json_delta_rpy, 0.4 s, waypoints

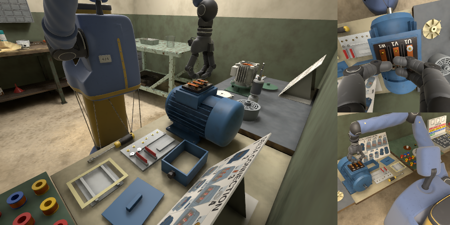R 684 169 286, -1 -1 -100, 11 99 -1, 4, tips 0 -15 159, 15 8 159, -15 15 161. Camera 1155 -418 534, -65 57 -51, 65 76 2

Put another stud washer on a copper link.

{"arm": {"position": {"x": 0.7, "y": 13.3, "z": -10.4}, "rotation": {"roll": 0.3, "pitch": -0.2, "yaw": 0.2}, "grip": 0.00, "thumb": {"thumb_x": 0.0, "thumb_y": 2.4, "thumb_z": -1.0}, "index": {"index_x": 0.0, "index_y": -0.3, "index_z": -0.2}, "middle": {"middle_x": 0.0, "middle_y": -5.2, "middle_z": -2.4}}}
